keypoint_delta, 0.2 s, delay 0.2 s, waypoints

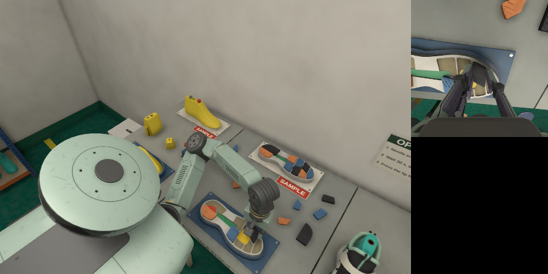R 149 854 405, 1 100 0, 82 0 -57, 27. Base. Camera 916, -2 69 73, 100 3 0

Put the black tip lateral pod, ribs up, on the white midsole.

R500508501507500495492500506 B500500500
